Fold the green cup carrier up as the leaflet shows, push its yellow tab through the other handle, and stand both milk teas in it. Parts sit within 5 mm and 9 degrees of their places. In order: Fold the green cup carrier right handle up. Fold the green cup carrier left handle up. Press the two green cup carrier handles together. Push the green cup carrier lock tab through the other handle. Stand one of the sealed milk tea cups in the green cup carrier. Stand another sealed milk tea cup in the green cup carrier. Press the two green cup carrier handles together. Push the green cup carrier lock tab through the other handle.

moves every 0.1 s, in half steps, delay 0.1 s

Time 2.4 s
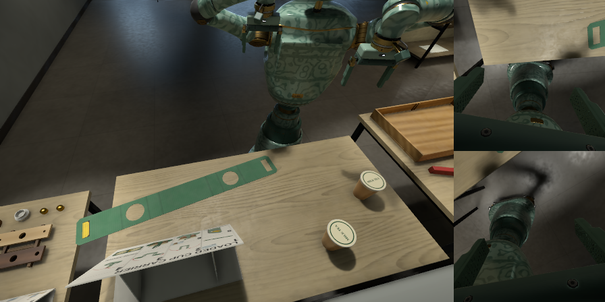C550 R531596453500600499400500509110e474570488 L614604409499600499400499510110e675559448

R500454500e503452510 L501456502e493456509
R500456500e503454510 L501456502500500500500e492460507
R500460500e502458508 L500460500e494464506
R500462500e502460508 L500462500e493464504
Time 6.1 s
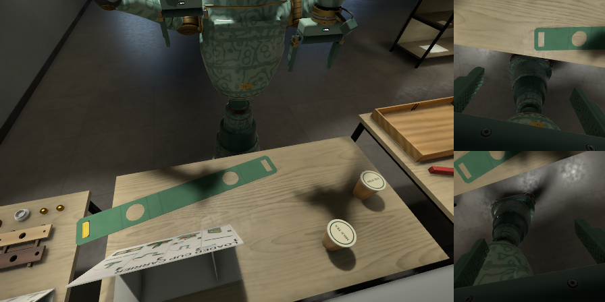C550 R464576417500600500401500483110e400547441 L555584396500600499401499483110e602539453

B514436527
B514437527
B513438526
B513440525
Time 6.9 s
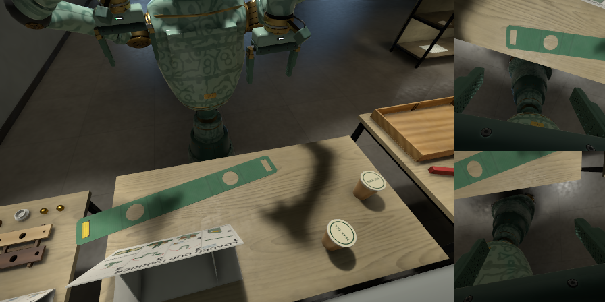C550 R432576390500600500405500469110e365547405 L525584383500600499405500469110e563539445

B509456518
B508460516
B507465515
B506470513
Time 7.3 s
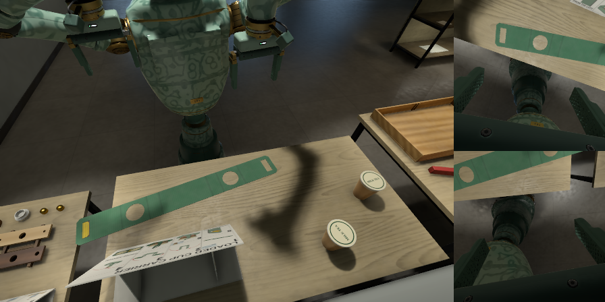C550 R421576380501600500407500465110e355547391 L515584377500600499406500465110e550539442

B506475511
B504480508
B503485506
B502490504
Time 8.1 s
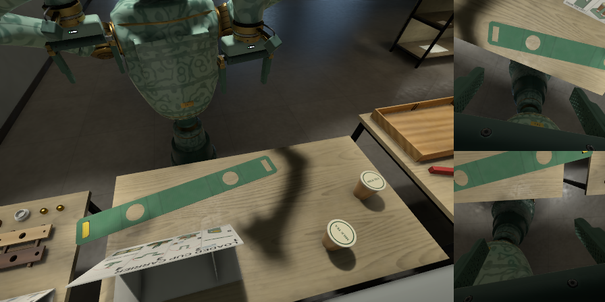C550 R416576374500600500408500462110e349547383 L510584374500600499407499462110e543539439

hold
hold
R500500500
R502504496499504498500
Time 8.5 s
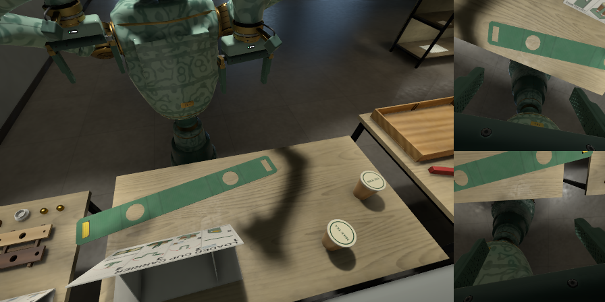C550 R416576373500600500408500462110e349547383 L510584374500600499407500462110e543539439

R504510491501508497500
R504516484500514496500
R507522477500518493500
R509528472499522491500e492518495
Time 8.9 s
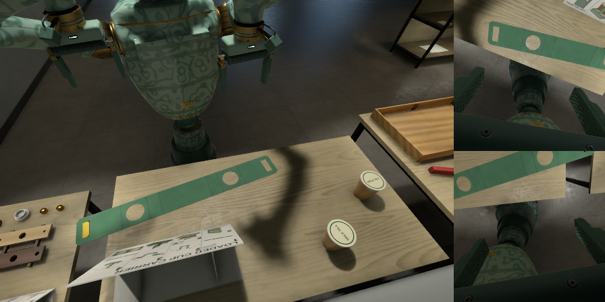C550 R417579370504600500405503470110e348550382 L510584374500600499407499462110e543539439

R511534468501528490500e491520496
R513538464500534488500e490526494
R515546459501540486500e489532493
R514552454501544483500e486540492
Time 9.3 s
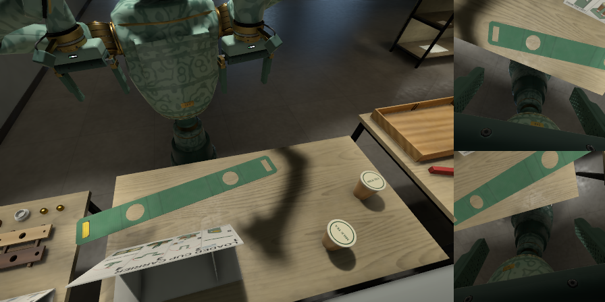C550 R420587362512599499401512494110e347555381 L510584374500600499407499462110e543539439

R513560452505548481500e481544495
R513564452507552480500e482544497
R513570452508558479500e483544499
R511574452512564477500e482544501
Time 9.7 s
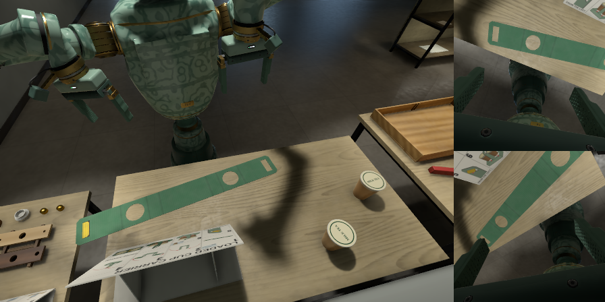C550 R423600352525597497408524531110e343564379 L510584374500600499407499462110e543539439

R508578451515568475500
R505582453517572474500
R502586457519574473500
R496586458522578471500e471544517
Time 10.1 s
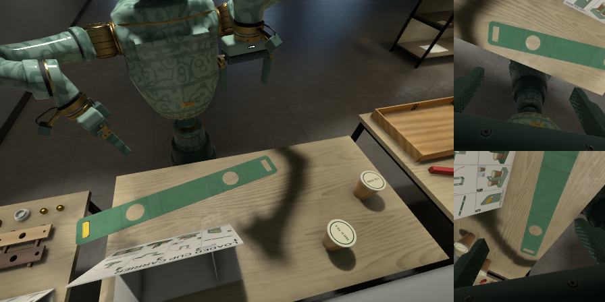C550 R425617342540592493441532574110e339574381 L510584374500600499407499462110e543539439

R489588462525580468500
R482588466527582467500
R476590472529582466500
R468586477531582465500
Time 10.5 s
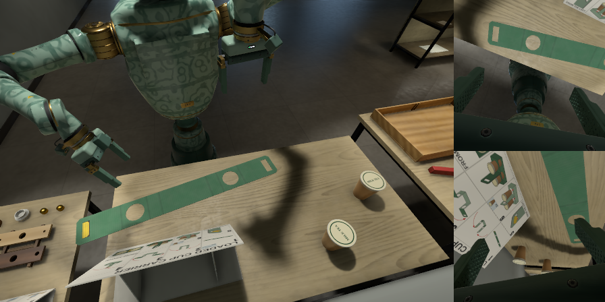C550 R422636335553583484499520598110e333583385 L510584374500600499407499462110e543539439

R461584481532582464500
R452580487534580463500
R445576493533580462500
R439570499533578462500
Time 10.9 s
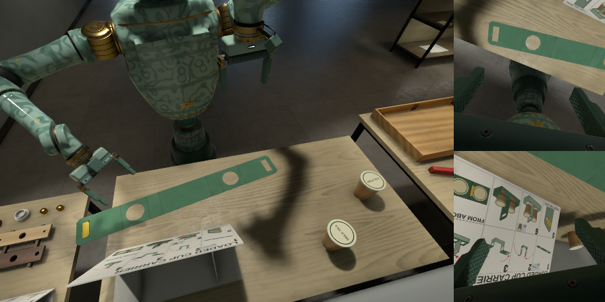C550 R412653331560574470554489583110e327589393 L510584374500600499407499462110e543539439

R435564504532574460500
R431558509532570460500
R428550515531566458500
R426542521529562459500
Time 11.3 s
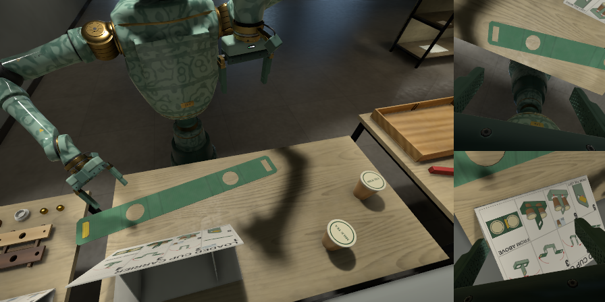C550 R398665333562565455578454541110e321590401 L510584374500600499407499462110e543539439

R426534524528558460500
R426528528526552461500
R430522530521548462500
R433516533521542462500
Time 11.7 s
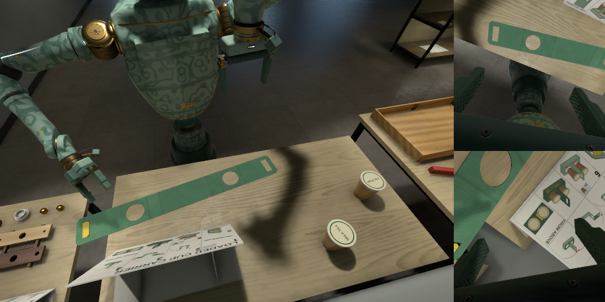C550 R383672338560557443569428501110e317587407 L510584374500600499407499462110e543539439

R435508532521538464500
R441504533518534468500
R447500532517530469500
R453496530515526470500
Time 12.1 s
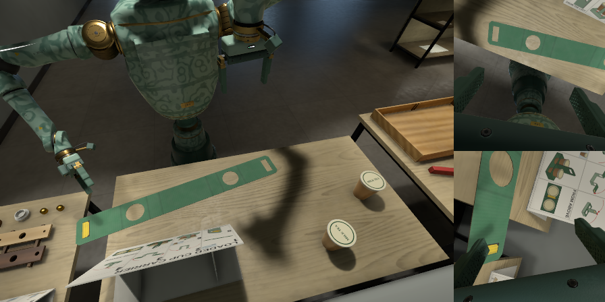C550 R371673345558550436547415475110e315584412 L510584374500600499407499462110e543539439

R456494528512522474500e496482509 Le500498500
R463494527510520478500e499484505
R469494523509516480500e500486504
R476492519509512483500
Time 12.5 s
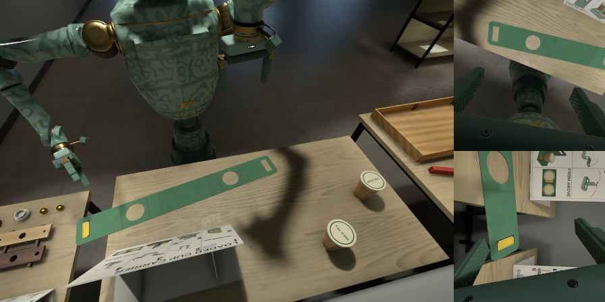C550 R363672351557546432527411463110e314581414 L510584374500600499407499462110e543539439

R480494517506508487500
R487494513504506491500
R491496508503504493500
R496498505
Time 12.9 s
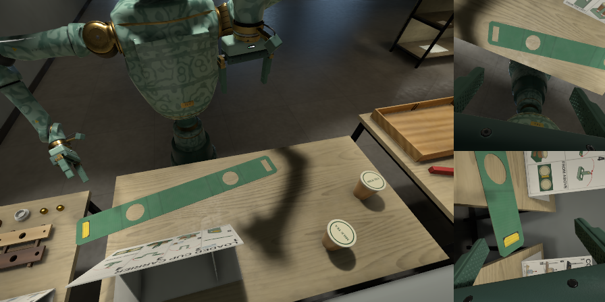C550 R359671353557544431518411458110e314579415 L510584374500600499407499462110e543539439

hold
hold
hold
R506534487499500498460 L514534515496496512460
R511570475499500498460 L529570529491492524460
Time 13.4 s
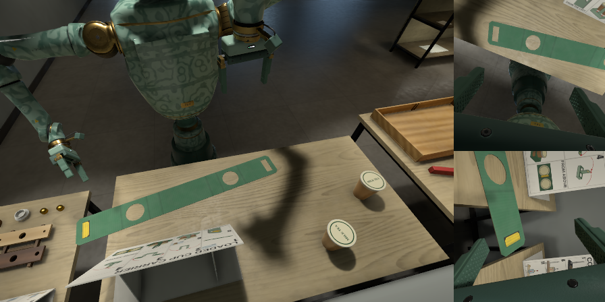C550 R359671353557544431518411458110e314581414 L510585374499600499408499462110e546540440

R517590466500500500460 L540590536489490532465
R517588466501500502485 L539588535489490532500
R514590468 L533584536489490532500
R511590468500502500500 L531584537491490531500
